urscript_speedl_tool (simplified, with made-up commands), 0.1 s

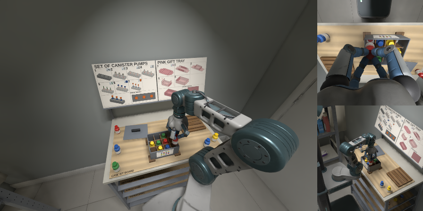R 103 517 397, 0 100 0, -85 0 52, 17, tips 0 -18 156, 18 0 157, 0 18 156, -18 0 156. Base. Camera 704, 0 60 80, 100 0 0

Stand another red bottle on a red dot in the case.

speedl(in_tool([0.002, 0.001, 0.083, -0.07, 0.04, 0.00]), a=5)
rq_move(251)
set_thumb([0.000, 0.000, 0.000])
set_index([0.000, 0.000, 0.000])
set_middle([0.000, 0.000, 0.000])
set_ring([0.000, 0.000, 0.000])
set_base([0.000, 0.000, 0.00])
